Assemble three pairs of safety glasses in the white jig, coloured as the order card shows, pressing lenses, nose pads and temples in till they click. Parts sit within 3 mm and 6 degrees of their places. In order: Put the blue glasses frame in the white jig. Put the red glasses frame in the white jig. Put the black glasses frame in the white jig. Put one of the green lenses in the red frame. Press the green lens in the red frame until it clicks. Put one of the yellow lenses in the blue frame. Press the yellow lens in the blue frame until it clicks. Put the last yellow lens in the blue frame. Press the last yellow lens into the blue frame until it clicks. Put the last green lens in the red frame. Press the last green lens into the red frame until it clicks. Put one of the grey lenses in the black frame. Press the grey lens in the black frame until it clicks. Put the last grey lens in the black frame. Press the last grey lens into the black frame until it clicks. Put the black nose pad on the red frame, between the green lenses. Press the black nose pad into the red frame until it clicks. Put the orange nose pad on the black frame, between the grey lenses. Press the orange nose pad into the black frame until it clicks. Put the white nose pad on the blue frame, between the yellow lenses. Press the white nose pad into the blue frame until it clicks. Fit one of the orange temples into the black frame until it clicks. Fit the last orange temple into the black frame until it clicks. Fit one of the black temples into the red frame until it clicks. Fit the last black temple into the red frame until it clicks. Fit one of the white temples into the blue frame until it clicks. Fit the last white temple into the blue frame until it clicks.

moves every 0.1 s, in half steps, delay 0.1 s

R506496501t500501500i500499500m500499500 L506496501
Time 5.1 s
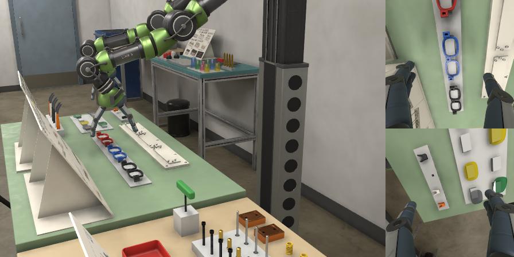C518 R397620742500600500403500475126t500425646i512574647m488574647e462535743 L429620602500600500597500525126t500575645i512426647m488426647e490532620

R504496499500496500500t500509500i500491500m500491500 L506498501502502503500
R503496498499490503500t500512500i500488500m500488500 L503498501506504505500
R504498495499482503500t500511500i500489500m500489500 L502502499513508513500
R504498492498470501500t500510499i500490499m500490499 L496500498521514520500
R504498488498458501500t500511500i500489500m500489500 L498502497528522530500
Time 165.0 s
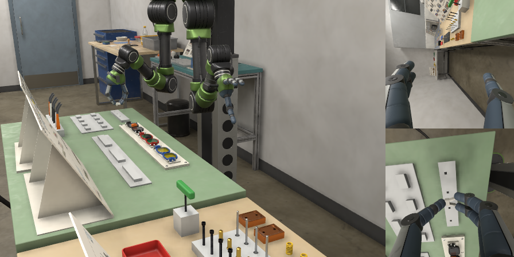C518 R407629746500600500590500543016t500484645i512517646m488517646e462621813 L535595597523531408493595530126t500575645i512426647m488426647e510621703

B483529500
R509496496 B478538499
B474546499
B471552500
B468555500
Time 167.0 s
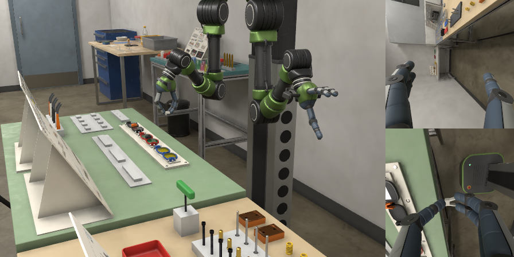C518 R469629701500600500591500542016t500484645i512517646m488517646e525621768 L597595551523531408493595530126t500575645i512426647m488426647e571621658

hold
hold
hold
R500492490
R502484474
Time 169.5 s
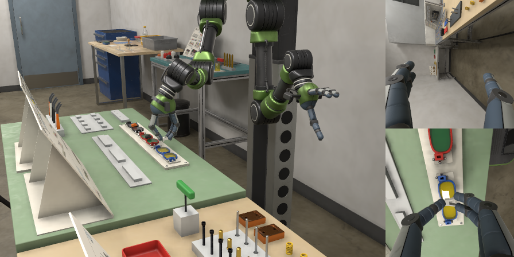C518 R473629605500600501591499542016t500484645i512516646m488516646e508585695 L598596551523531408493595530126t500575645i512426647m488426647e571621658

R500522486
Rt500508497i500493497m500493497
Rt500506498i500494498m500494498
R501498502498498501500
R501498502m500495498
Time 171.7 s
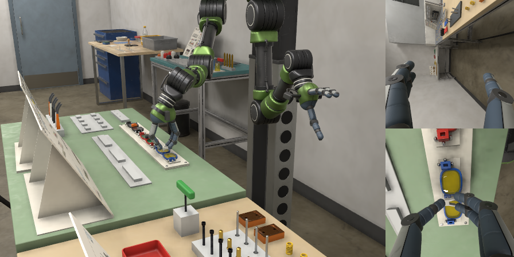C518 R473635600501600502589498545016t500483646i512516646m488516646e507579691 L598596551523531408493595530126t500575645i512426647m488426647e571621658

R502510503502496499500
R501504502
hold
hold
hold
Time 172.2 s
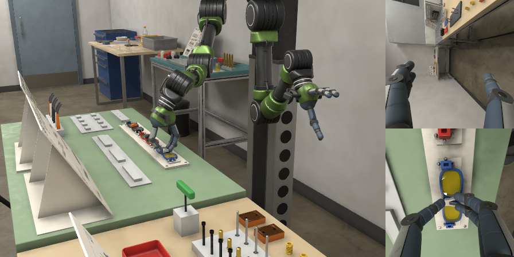C518 R473637600502600503588497547016t500483646i512516646m488516646e507579691 L598596551523531408493595530126t500575645i512426647m488426647e571621658

Rt500503499i500497499m500497499
Rt500499500i500499500m500499500
Rt500499500i500502500m500502500
Rt500498500i500503500m500503500
Rt500497500i500504500m500504500
Rt500495500i500505500m500505500
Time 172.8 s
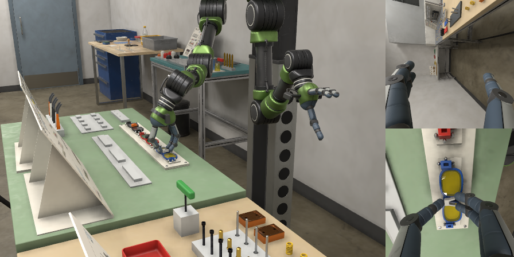C518 R473637600502600503588497547021t500481646i512518646m488519646e507579691 L598596551523531408493595530126t500575645i512426647m488426647e571621658

Rm500503500
hold
Rm500501501
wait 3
R503492505
R507486507498502501500
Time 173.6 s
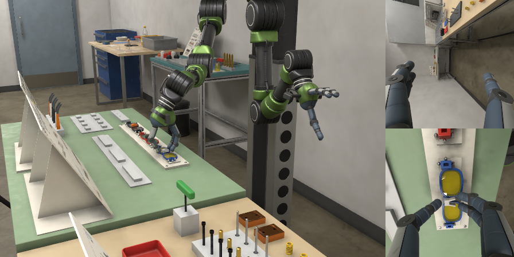C518 R473637600502600503588497547030t500476646i512523646m488523647e507579691 L598596551523531408493595530126t500575645i512426647m488426647e571621658

R521482512497506502500
R529486517495508503500
R529498517495508503500
R521512512
R510520508
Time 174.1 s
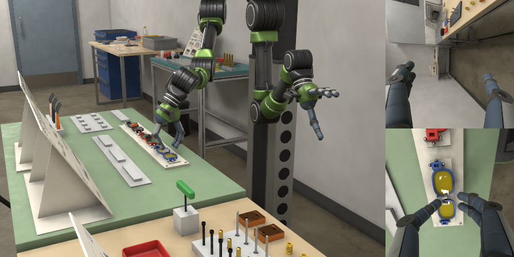C518 R477634602500600500590500543032t500474646i512523646m488523647e510584694 L598596551523531408492595530126t500575645i512426647m488426647e571621658

R506524505
R506524505
Rt500503500
hold
hold
R506514505
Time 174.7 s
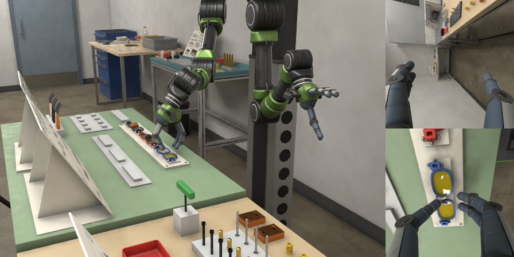C518 R477635601498600499590502543031t500474645i512523646m488523647e510584694 L598596551523531408493595530126t500575645i512426647m488426647e571621658

R505508507502500496500t500504500
R498496508499504491500
R489484512497508488500t500501500i500496500m500495500
R475470517489516481500t500500499m500494500
R463458520483524475500t500499500i500495500m500494500
R455456523476534468500t500499500i500495500m500494500
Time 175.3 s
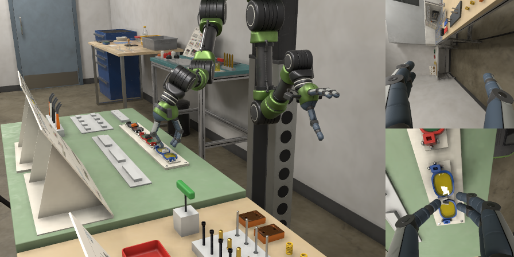C518 R474631603507600494593496536027t500474645i512519646m488518647e507587697 L598596551523531408492595530126t500575645i512426647m488426647e571621658

R452462528471542462500i500495500
R455472531468548457500t500502500i500499500m500498499
R462478529464550454500t500506499i500497499m500496498
R470486530463552453500t500507500i500499500m500499500
R477488530463552453500t500501500
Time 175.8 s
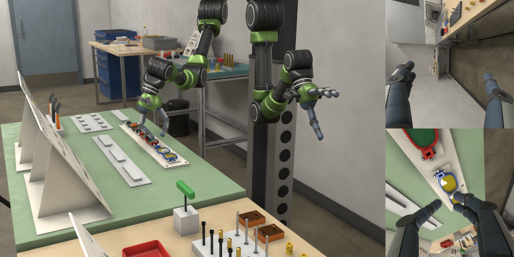C518 R466626607527591468596474510020t500477645i512515646m488513646e500592703 L598596551523531408493595530126t500575645i512426647m488426647e571621658

R482490530464552452500t500503499i500496499m500497499
R483490529464552452500t500504500i500499500m500501500
R483490529466554451500t500504500
R482490527466554451500t500503501
R480488528468554449500t500499500m500499500
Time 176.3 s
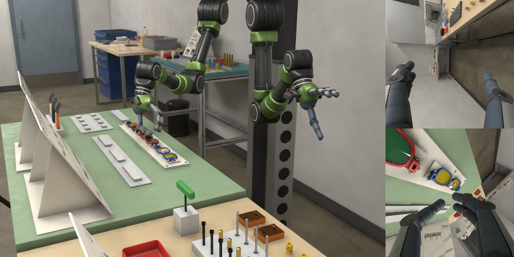C518 R462623612536563431577439484013t500483645i512513646m488514646e497603719 L598596551523531408493595530126t500575645i512426647m488426647e571621658

R476488529468552449500t500504499i500497499m500496499
R472486529469552448500t500501500i500499500m500499500
R467486530469552448500t500505499i500497499m500498499
R461484532470552446500t500500501i500502501m500503501
R457486532470552446500
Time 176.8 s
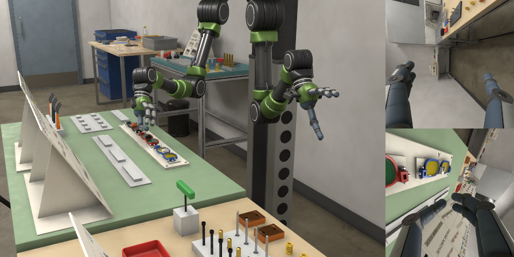C518 R455620617522534408540411477008t500486645i512511646m488511646e498610732 L598596551523531408493595530126t500575645i512426647m488426647e571621658

R451486534471552444500
R444488536473552446500
R440490539473552446500
R433492541471550444500
R429494544471550444500
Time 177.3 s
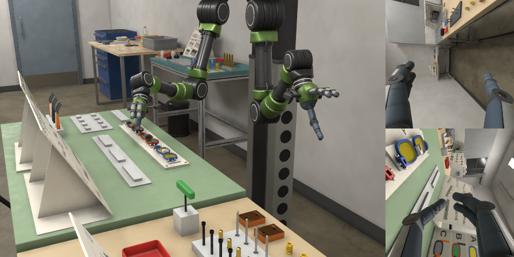C518 R443617624494511401495401490012t500485646i512514647m488514647e501614741 L598596551523531408493595530126t500575645i512426647m488426647e571621658

R424494548471550444500
R419498551471550444500
R415500553471550444500
R413504557469548444500
R408506561469548444500
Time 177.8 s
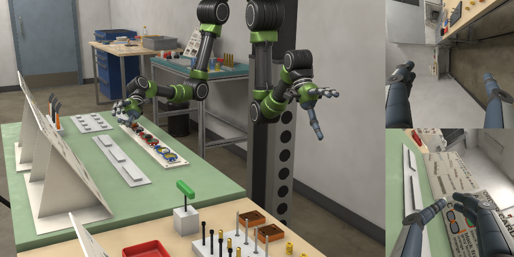C518 R424616634460500408456412519012t500485646i512514647m488514647e502616747 L598596551523531408493595530126t500575645i512426647m488426647e571621658

R406510565467548445500
R403512567467548445500
R402516572465548446500
R400518576467548448500
R402520580465548449500
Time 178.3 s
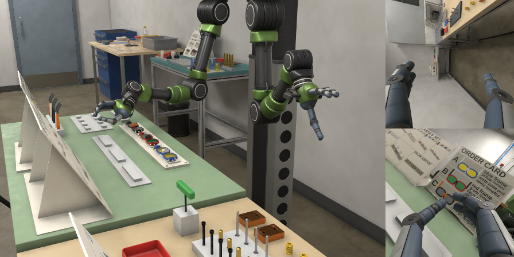C518 R403619649431503427439443555012t500485646i512514647m488514647e500616750 L598596551523531408493595530126t500575645i512426647m488426647e571621658

R401522582466546451500
R402524584464546452500
R404526586464544454500
R409526579467542459500
R415526571471538464500
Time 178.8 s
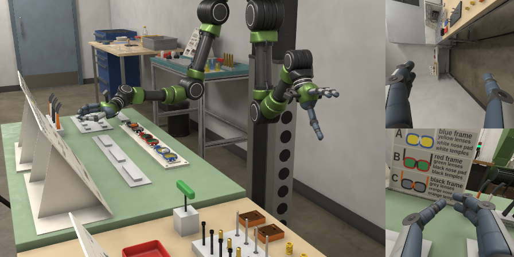C518 R381625666414515451449481584012t500485646i512514647m488514647e495615751 L598596551523531408493595530126t500575645i512426647m488426647e571621658

R428522557476532473500
R440516544481524479500
R457512529487516487500
R470506516492510491500
hold
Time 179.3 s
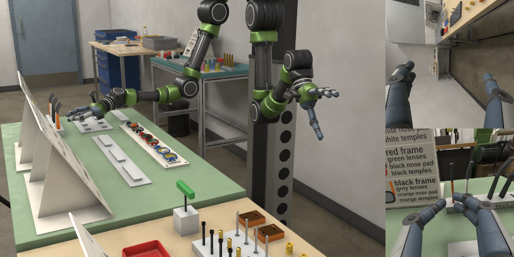C518 R369629675410522463462500592012t500485646i512514647m488514647e491613751 L598596551523531408493595530126t500575645i512426647m488426647e571621658

R493500505
hold
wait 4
R502498499
hold
hold
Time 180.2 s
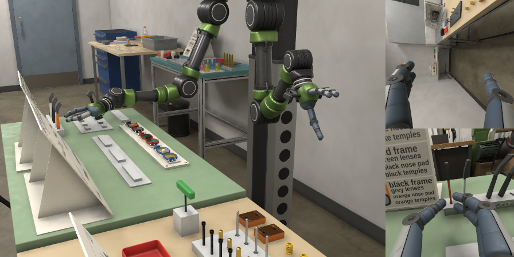C518 R368630675410523464463501593012t500485646i512514647m488514647e489613750 L598596551523531408493595530126t500575645i512426647m488426647e571621658

hold
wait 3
R492502498
R479506495501502502500
R464508491
R459510487
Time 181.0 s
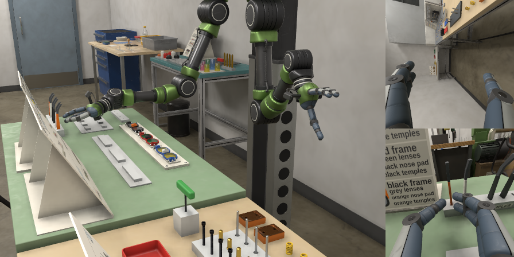C518 R365631674409523465464500593012t500485646i512514647m488514647e486611749 L598596551523531408493595530126t500575645i512426647m488426647e571621658

R462508487
R472506490
R483502497
hold
hold
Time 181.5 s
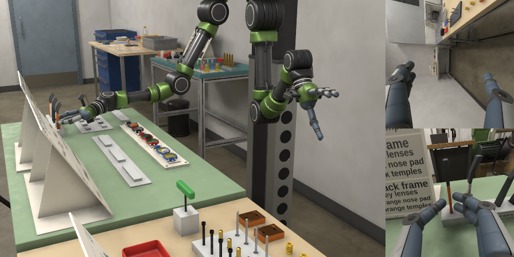C518 R359632672409523465464500593012t500485646i512514647m488514647e480607746 L598596551523531408493595530126t500575645i512426647m488426647e571621658

Rt500504500i500496500m500496500
Rt500505500i500495500m500495500
Rt500505500i500495500m500495500
Rt500505500i500495500m500494500
Rt500501500i500495500m500494500
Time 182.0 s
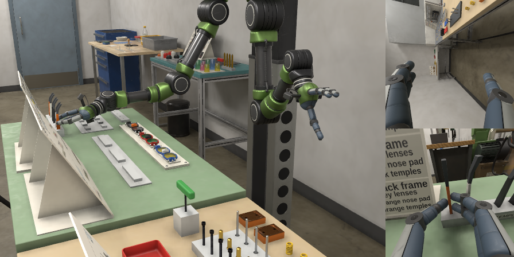C518 R359632672409523465464500593004t500489646i512509647m488510647e480607746 L598596551523531408493595530126t500575645i512426647m488426647e571621658

Rt500506497i500495498m500495498
Rt500518490i500487493m500487493
Rt500528483i500480489m500480488
Rt500529481i500478487m500477487
Rt500528482
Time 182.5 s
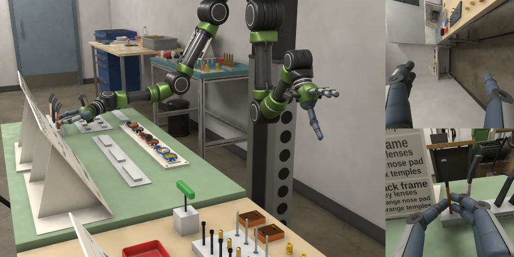C518 R359632672409523465464500593000t500492644i512507646m488508646e480607746 L598596551523531408493595530126t500575645i512426647m488426647e571621658

Rt500527483
R504494502m500477487
R504486502
R504474502
R508460504
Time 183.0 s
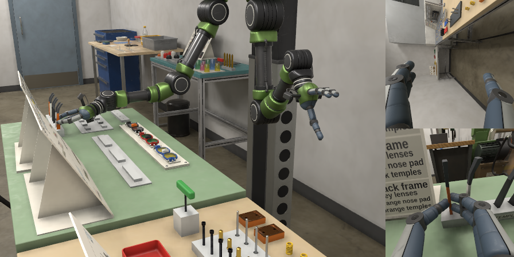C518 R359631672409523465464500593000t500492644i512507646m488508646e480607746 L598596551523531408493595530126t500575645i512426647m488426647e571621658

R524456510500502500500
R546458517
R574468527
R598478537499504498500
R614486543
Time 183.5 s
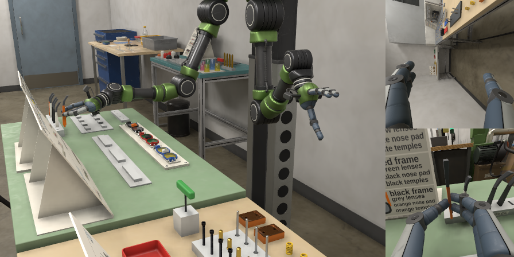C518 R367623674409523466465500594000t500492644i512507646m488508646e487611749 L598596551523531408493595530126t500575645i512426647m488426647e571621658

R624492546502504499500
R625494545502504499500
R625496545
R624496546500504500500
R625498545499504498500
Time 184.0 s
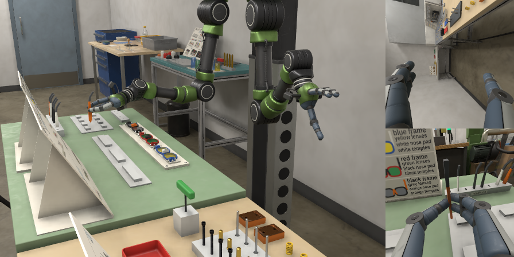C518 R396622685408525469468500595000t500492644i512507646m488508646e515620762 L598596551523531408493595530126t500575645i512426647m488426647e571621658

R627496546499504498500
R625496545500504500500
R618500545500504500500
R606506538500504500500
R585510532
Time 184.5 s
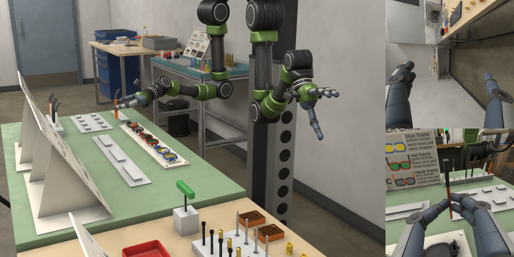C518 R419622693408526471470500596000t500492644i512507646m488508646e533621773 L598596551523531408493595530126t500575645i512426647m488426647e571621658

R558512521500502500500
R532510512
R515508507t500526484m500476486
hold
hold
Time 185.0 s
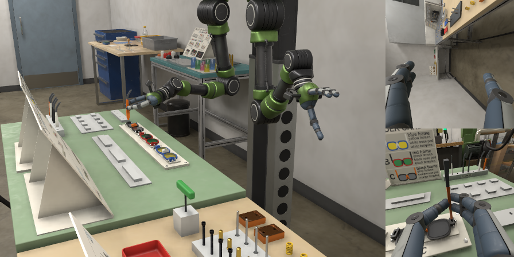C518 R429624697407526472471500596000t500492644i512507646m488508646e543618782 L598596551523531408493595530126t500575645i512426647m488426647e571621658

hold
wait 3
R501502502500498500500
R501506502502496499500
R501510502
R501514502502496499500
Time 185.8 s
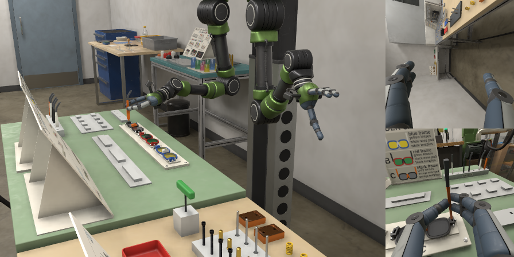C518 R429625697408526471470500595000t500492644i512507646m488508646e543618782 L598596551523531408493595530126t500575645i512426647m488426647e571621658

R501514502
R501510502
R501506502
hold
hold
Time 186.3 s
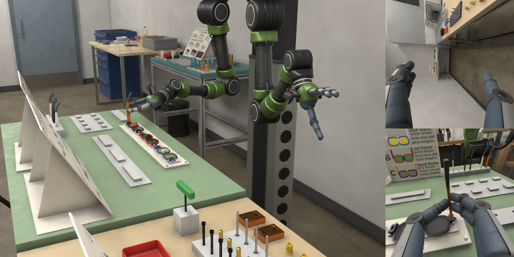C518 R429627697408527470469499595000t500492644i512507646m488508646e543618782 L598596551523531408493595530126t500575645i512426647m488426647e571621658

hold
R499502503
R499506503
R499510503
R501516502
R501518502
R501520502
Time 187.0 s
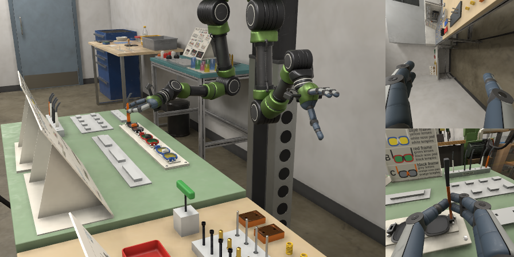C518 R429628697408526470469499595000t500492644i512507646m488508646e543618782 L598596551523531408492595530126t500575645i512426647m488426647e571621658

hold
Rt500526485i500477488
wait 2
R501514502t500514494i500488495m500487494
R501508502t500499500i500499500m500499500
R499504503t500499500i500501500m500501500
R498500501t500498500i500503500m500502500
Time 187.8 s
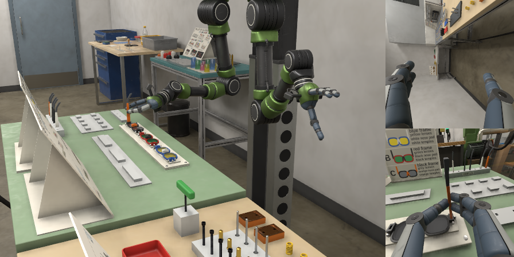C518 R429628697408526470469499595001t500490645i512508647m488509647e543618782 L598596551523531408492595530126t500575645i512426647m488426647e571621658

R498496501t500497499i500504499m500503499
Rm500503499
Rm500503500
Rt500498501i500503501m500503501
Rt500498501m500503501
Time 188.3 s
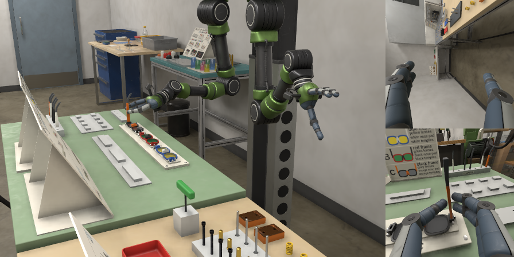C518 R429628697408527470469499595009t500486644i512513646m488513646e543618782 L598596551523531408493595530126t500575645i512426647m488426647e571621658

Rt500498501
R505498504
R513496505i500501500
R523494513
R535490522
R526494538i500499500m500499500
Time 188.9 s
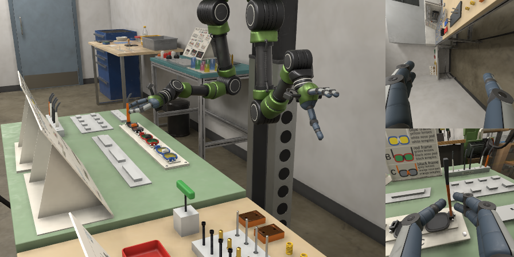C518 R432627698408527470469499595013t500485645i512515647m488515647e546617784 L598596551523531408493595530126t500575645i512426647m488426647e571621658

R503498551499498503500i500499500
R464502561
R425504564498498501500
R395504560498498501500
R376500553498496501500
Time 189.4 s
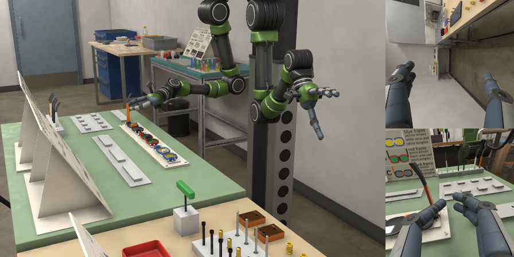C518 R424627710409526469467499595012t500485645i512514647m488514647e548618777 L598596551523531408492595530126t500575645i512426647m488426647e571621658

R370498548
R368496545
R367496540498498501500
R368496537
R368496537498498501500
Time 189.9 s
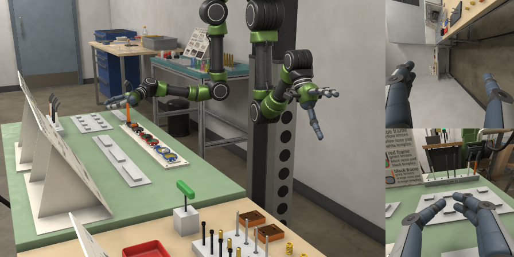C518 R396627718409525466465500594012t500485645i512514647m488514647e525621768 L598596551523531408493595530126t500575645i512426647m488426647e571621658

R370496536500498500500
R368496535500498500500
R368496535500498500500
R370498536498498501500
R371500538498498501500
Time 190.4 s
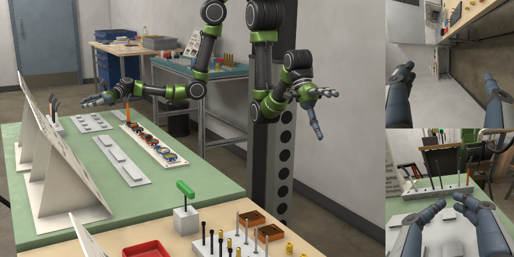C518 R367627725410524464463500593012t500485645i512514647m488514647e497617766 L598596551523531408493595530126t500575645i512426647m488426647e571621658

R375504537
R386508532500498500500
R406512526
R434510514
R462508504500500500500
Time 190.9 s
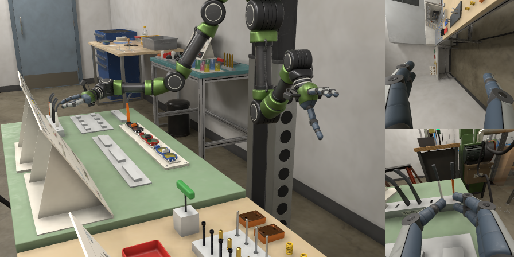C518 R344629731410523463462501592012t500485645i512514647m488514647e474606768 L597595551523531408493595530126t500575645i512426647m488426647e571621658

R484502501
hold
hold
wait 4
R491502497
R477504491500502500500
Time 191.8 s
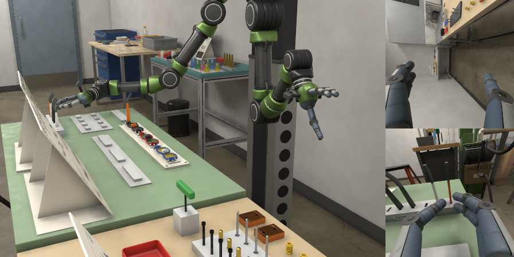C518 R342630731410523463462501592012t500485645i512514647m488514647e471604768 L598596551523531408493595530126t500575645i512426647m488426647e571621658

R464508486500504500500
R456508482
R461508483
R470504489
R487502495
